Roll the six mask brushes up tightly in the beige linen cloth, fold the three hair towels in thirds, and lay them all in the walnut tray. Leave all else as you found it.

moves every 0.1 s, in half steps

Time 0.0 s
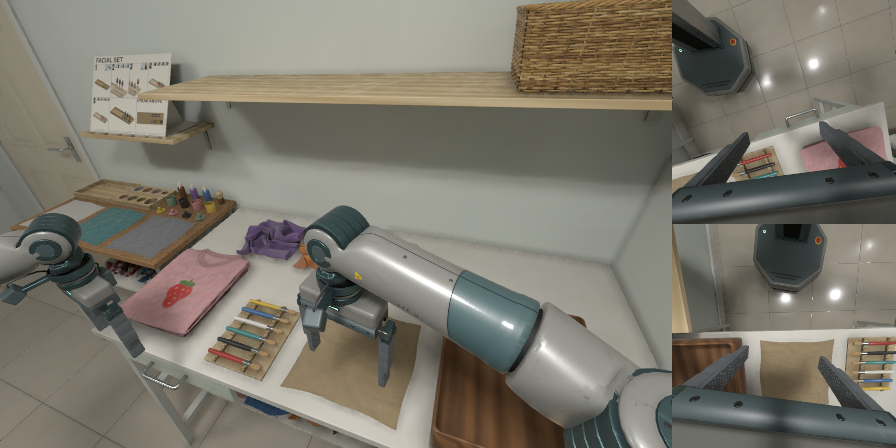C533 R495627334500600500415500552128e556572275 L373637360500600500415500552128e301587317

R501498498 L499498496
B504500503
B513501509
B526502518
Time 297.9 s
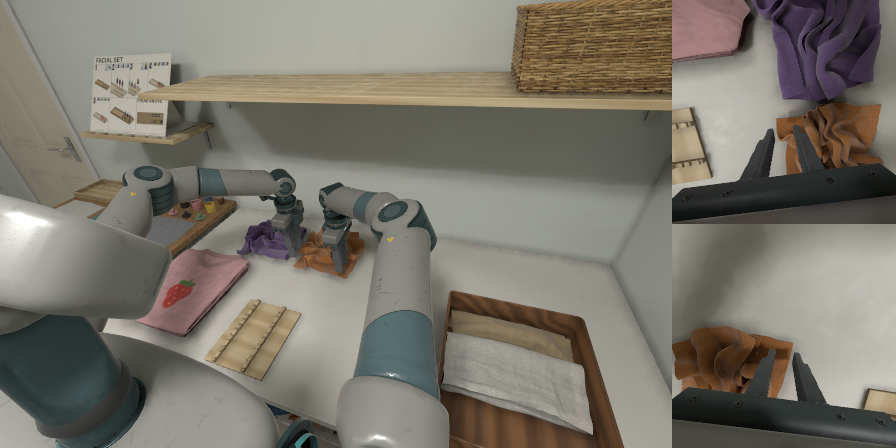C533 R492672451503600505463505407032e525584371 L454666466502600505537495593035e383577417

R502506495 L501512497
R502514495 L500524496
R502520495 L500532496
R502524495 L500540496
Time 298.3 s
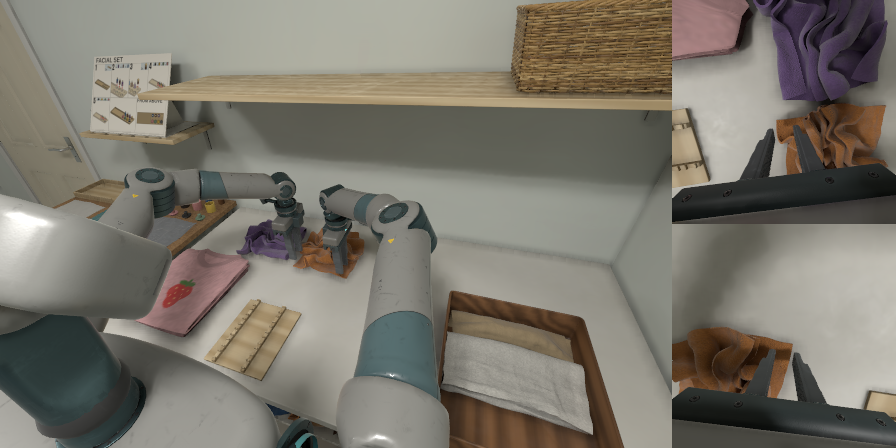C533 R493674450502600505463505407032e525586371 L453669466502600505537495593035e383579417

R502526495 L501542497
R502526495 L501544497e517528504
R502526495 L500544496e514526503
R502524495 L500540496
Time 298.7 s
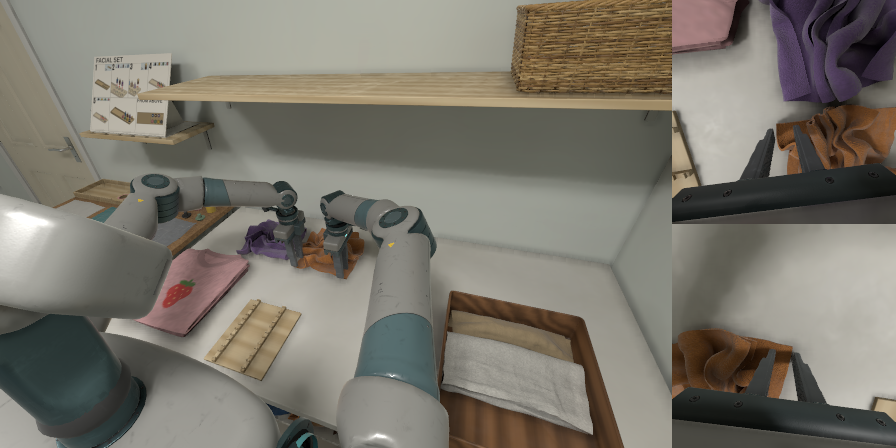C533 R493679450502600505463505407032e525588371 L453677466502600505537495593035e384582418

R502520495 L500534496
R500514496 L500526496
R501508497
L501504497500500500497
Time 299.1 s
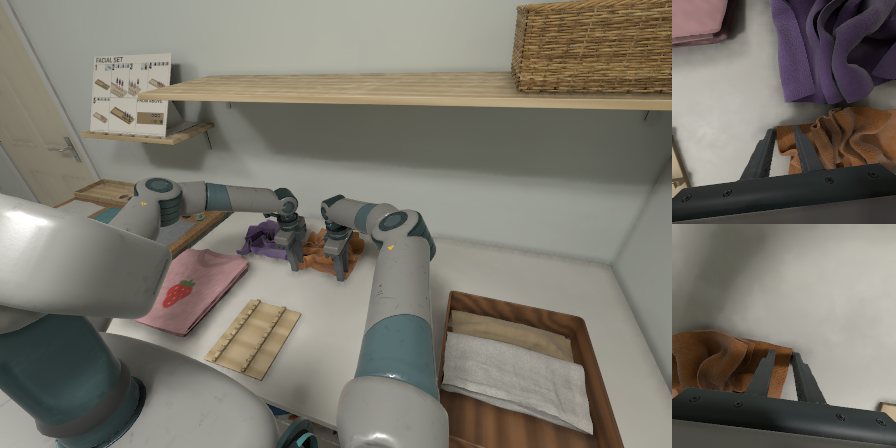C533 R493681450503600505463505407032e525590371 L453681466502600505537494593035e384585418

L501504497500500500496
R501502497500500500497 L501504497498500501496
hold
R500502496498500501497
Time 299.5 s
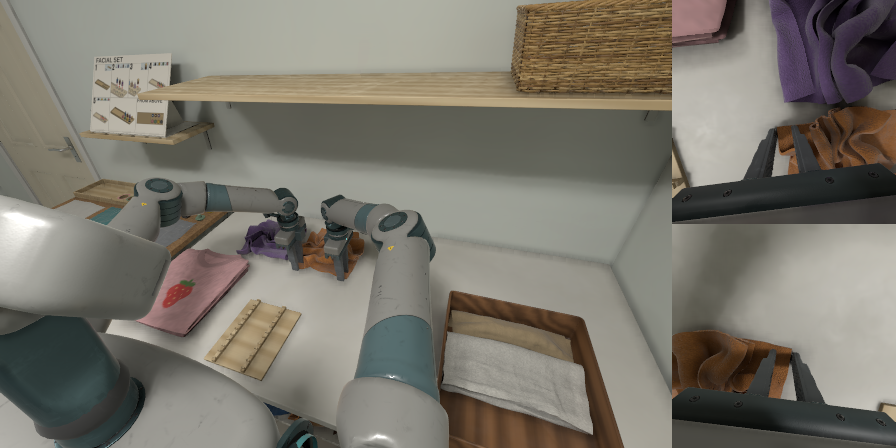C533 R493681450503600505463506407029e525590371 L454681466503600505537494593028e384585418

hold
R500502496498500501496 L500504496500502500494
hold
L500504494
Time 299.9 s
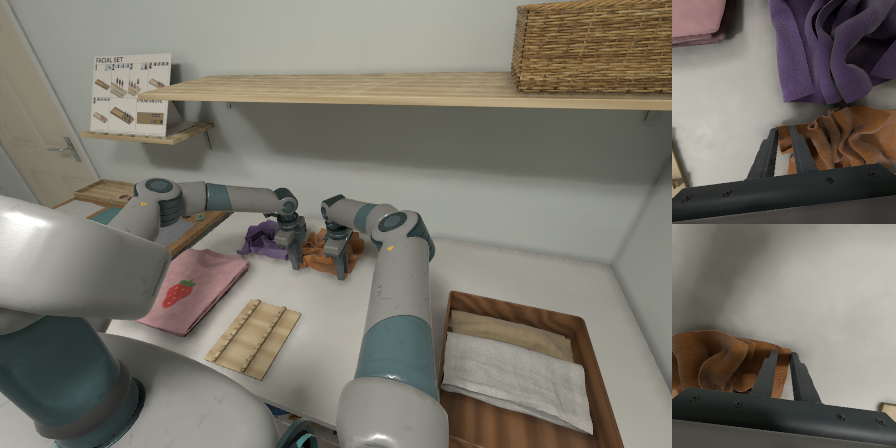C533 R493681450502600505463506407024e525591371 L454681466503600505537494593024e384585418

L500504494499500503500
hold
hold
R500502494500498500493 L500504494498500501493
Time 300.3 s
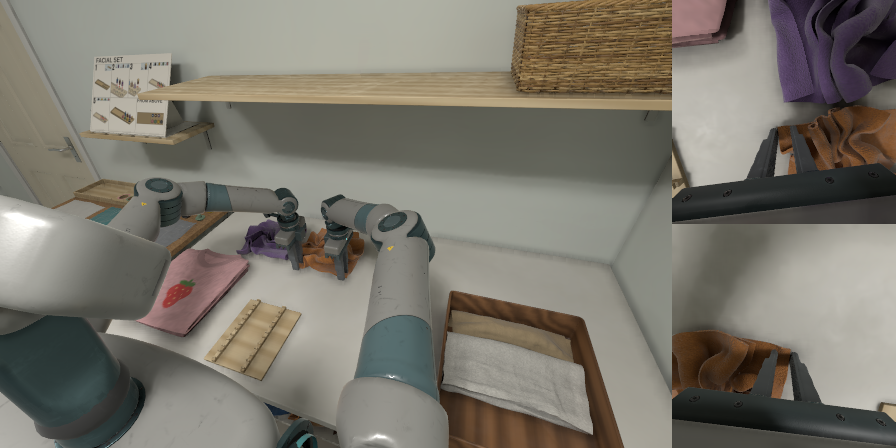C533 R493681450503600505463506407024e525591371 L454681466502600506537494593024e384585418

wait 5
R501498497500500500500 L501498497500500500500
hold
hold
hold
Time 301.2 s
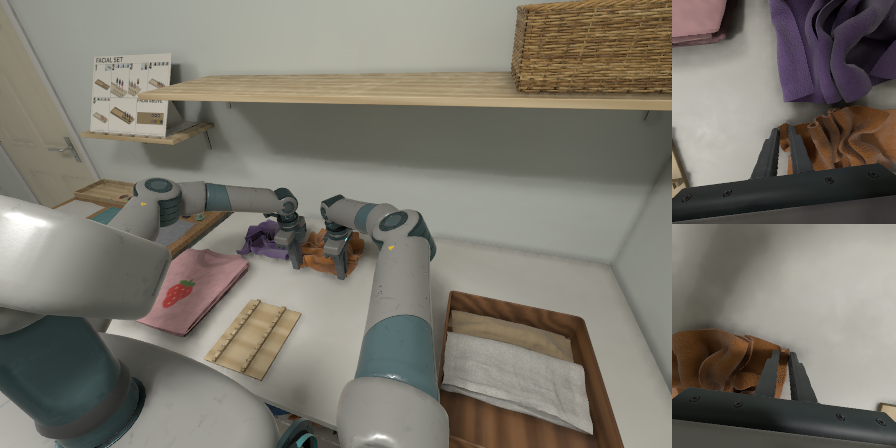C533 R493681450503600505463506407018e525590371 L454681466503600506537494593017e384585418

hold
R501502497500500500492 L501502497500500500493
hold
R501504497500500500494 L501502497500500500494
R500504496500500500496
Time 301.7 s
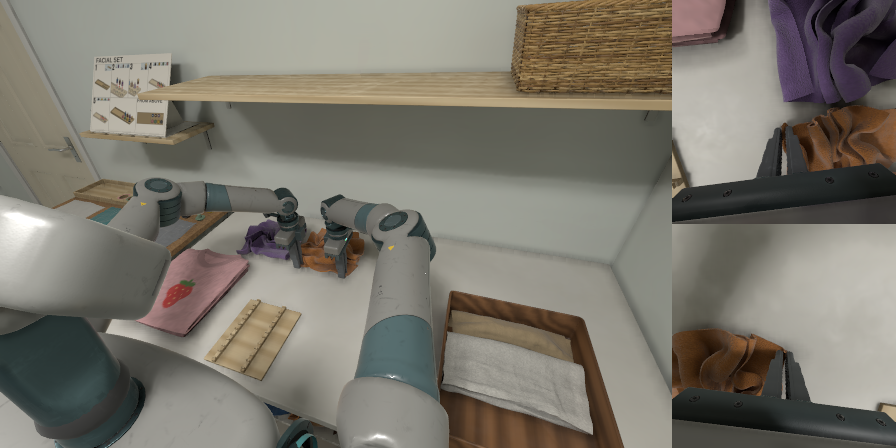C533 R493681450503600505463506407006e525590371 L454681466503600506537493593007e384585418

L499504496500500500497
R500502496500500500497
hold
hold
L499504496499500503497
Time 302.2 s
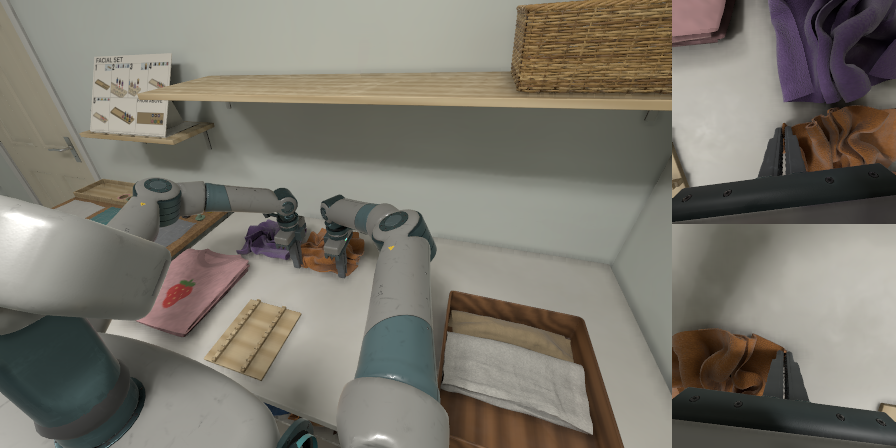C533 R493681450503600506463506407004e525590371 L454681466503600506537493593005e384585418

R503496492500500500500 L498496494501500502500
R509484486504500499500 L496484491504500499500
R516468481507500497500 L493468488507500497500
R522452474511500496500 L492452486511500496500
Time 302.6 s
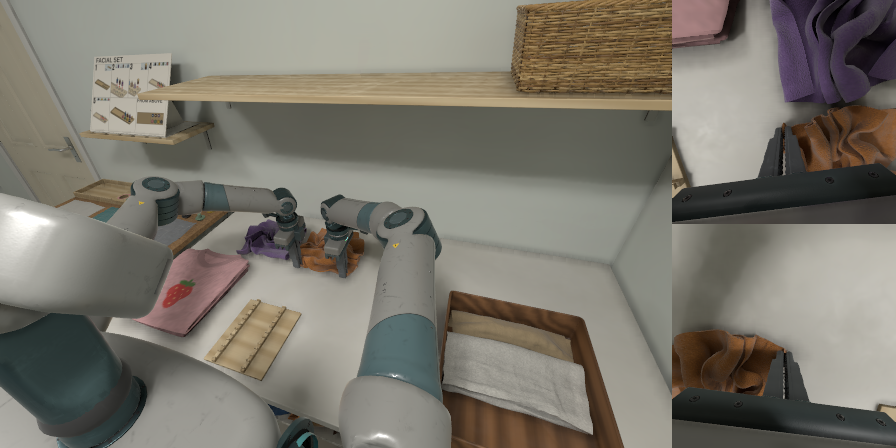C533 R494680449504600507463508407004e528587370 L453680465504600508537492593005e382584418

R523442471513500495500 L492440484513500495500
R525438471515500494500e551434476 L493436483515500494500e463456489
R525434471517500493500 L493432483517500493500
R525428471519500493500 L496428484519500493500
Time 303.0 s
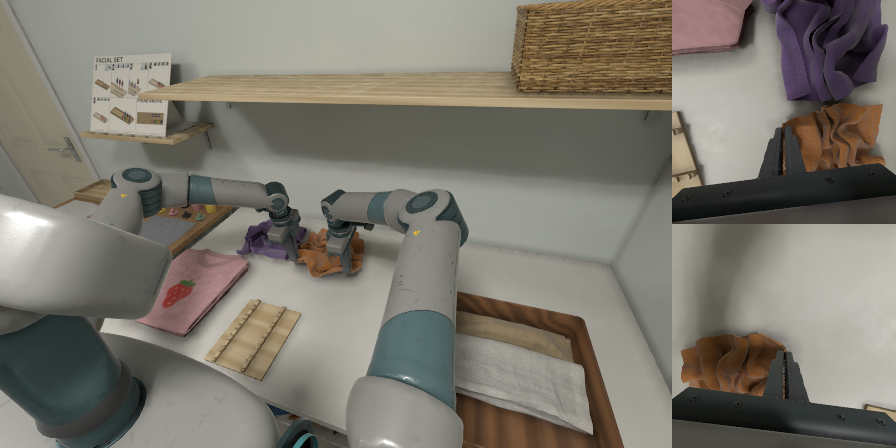C533 R498670445507599516464517408004e537576366 L452670463507598516536483592005e375576416

R527420470520500492500 L497422482520500492500
R526416468522500491500 L503416480522500491500
R524410469525500492500e537418457 L506410476524500490500e465448482
R524404467527500492500 L508404476526500490500e468442478
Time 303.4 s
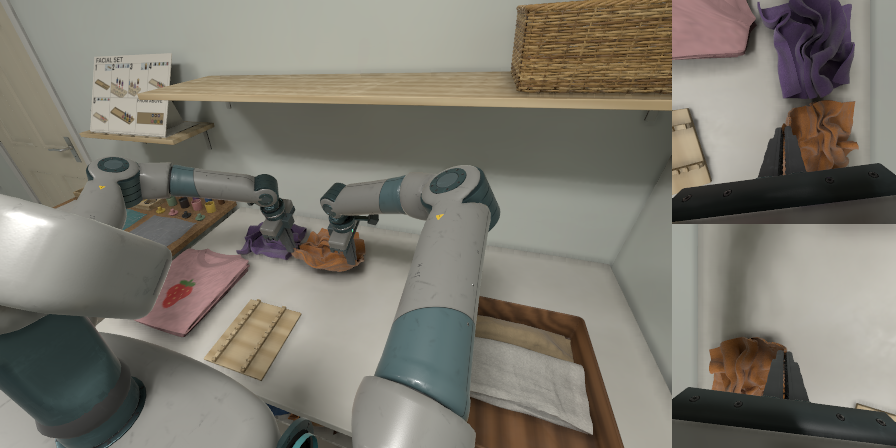C533 R502657440512595528465530411004e545563360 L452657460511595528535470589005e367568413

R524396469528500489500 L509396473528500489500e467442476
R524390467530500488500 L511390472530500488500
R524386467532500487500 L512386471532500487500
R524382467533500487500 L514382471533500487500
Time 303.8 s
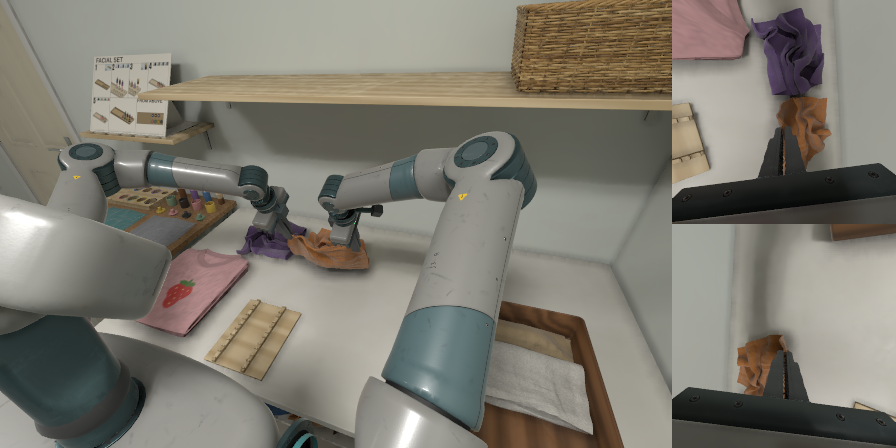C533 R506640435517588544467547418004e550547350 L453640456517589543533454582005e361558409

R526380468533500487500 L517380472535500486500e479450474
R529378471535500486500 L519378473535500486500
R531378475535500486500e514432438 L525376477536500488500
R532378479533500487500e514438438 L529378480533500487500
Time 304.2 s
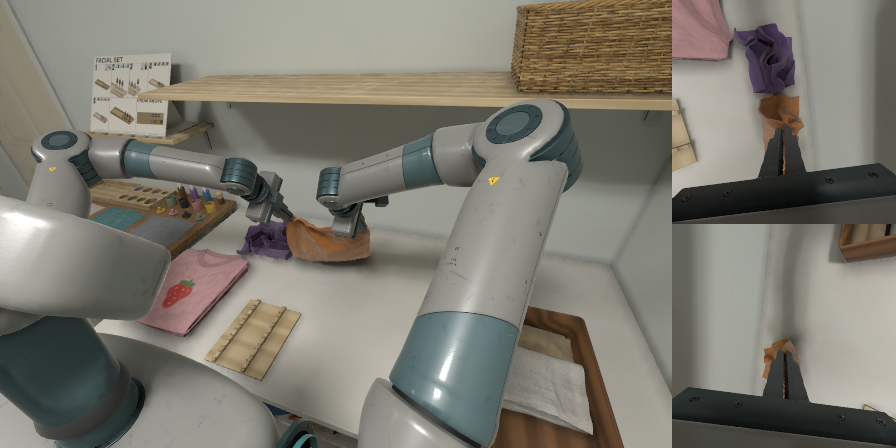C533 R510620431523576560472565429003e554535340 L456620452524577560528436571005e357550405

R534380482533500487500e512444439 L532380483533500487500
R536382482532500487500 L534382482532500487500
R536382483532500487500 L536380483532500487500
R538382483532500487500 L538382483532500487500
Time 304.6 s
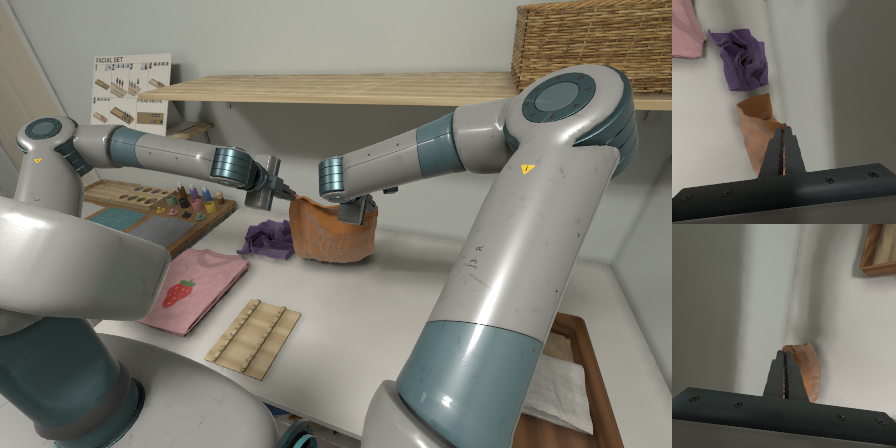C533 R516601428528562573477578442003e557526329 L461601450529563572523422558005e358542401

R540384482532502487500e520466441 L538384483532500487500e528456483
R540386482529502486500 L540386482532500488500
R540388482529502486500 L540388482530500488500
R540390482528500489500 L540390482528500489500
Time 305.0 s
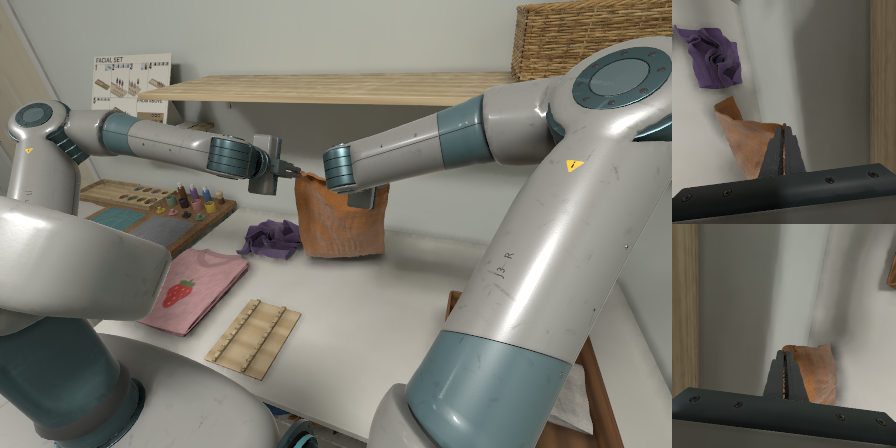C533 R522582426532547582483588456003e561521318 L468582447533548582518412544005e362535398

R540394482528500489500e527486442 L540394482528500489500
R540398482526500490500e525488443 L538398483528500489500
R540402482526500490500e522488446 L538402481526500490500e536464482
R538406481524500490500 L536404482524500490500
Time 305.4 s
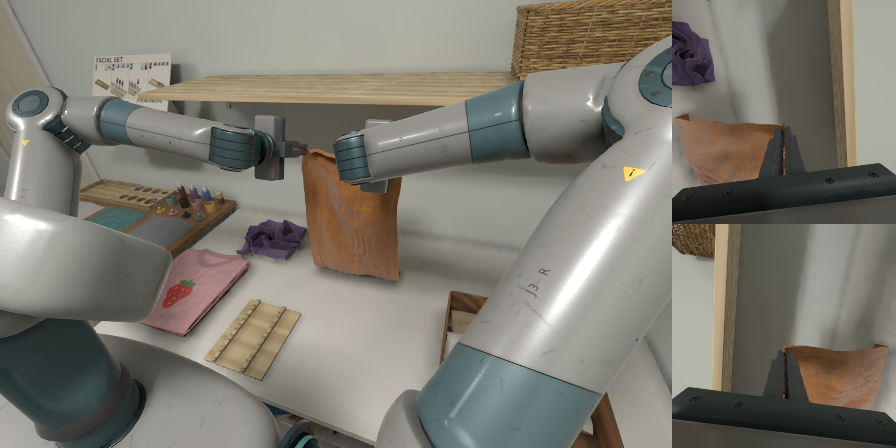C533 R529565423535533588488595470003e565518308 L474566445535533588512406531005e368529395

R536410482522500491500 L536408483522500491500
R536416482520502492500 L536416483520500492500
R535422484519502493500 L535420484520500492500
R533426485519500493500 L533426485519500493500e533476485
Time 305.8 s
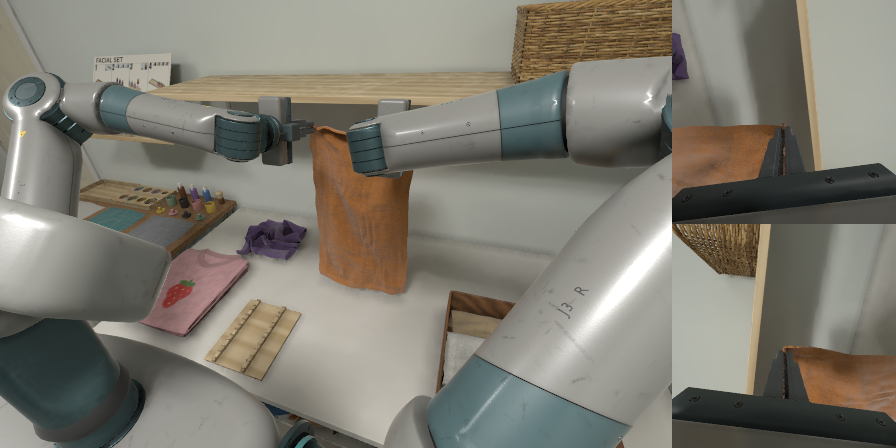C533 R534553421536522591492598480003e569518301 L480553443536522591509403521005e373524393

R529430486517500493500 L529432486517500493500
R527436487515500494500 L525438486517500493500
R519450488511500496500e508500477 L519452488
R510470494507500497500 L510470494
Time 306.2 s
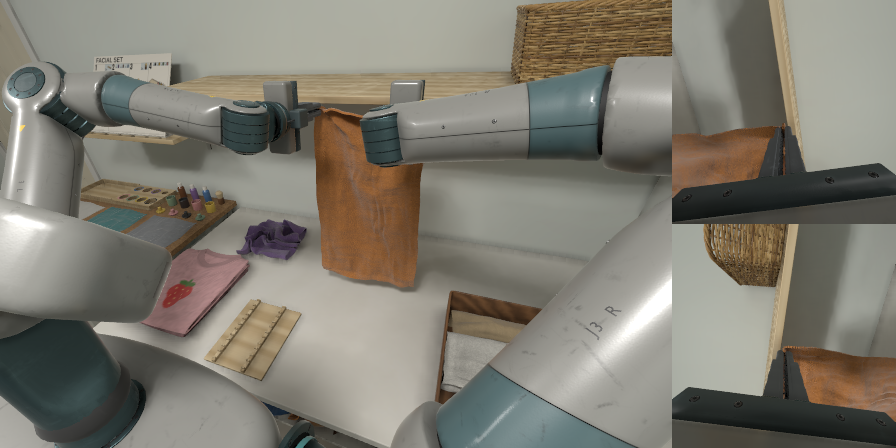C533 R539542419537513592495599488003e572518295 L485542440537513592505401512005e377521390

R503486497 L503486497504500499500
hold
hold
hold
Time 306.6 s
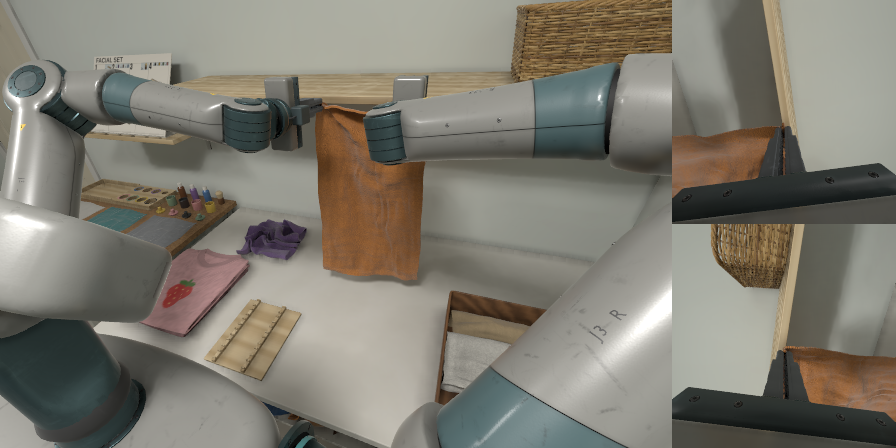C533 R540540419537510592496599490003e572518294 L486540440537511592504401510005e378520390

hold
hold
R497498497
L499496496
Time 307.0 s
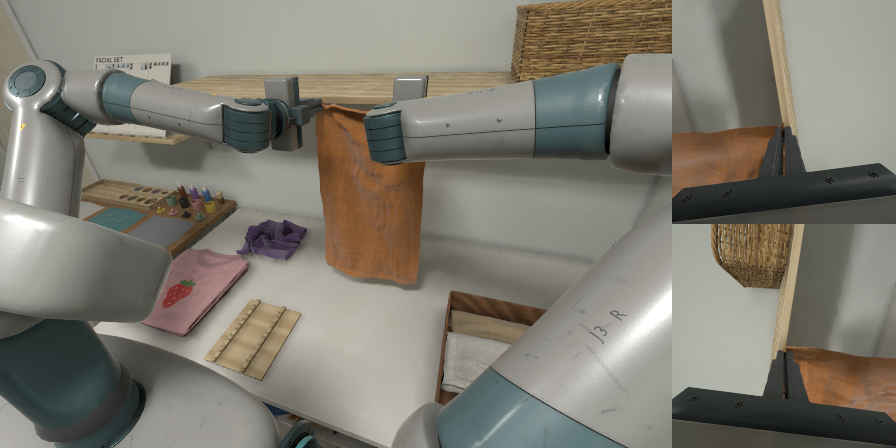C533 R541540418537510592496599490003e572518294 L486540440537511592504401510005e378520390

hold
hold
hold
L497498497
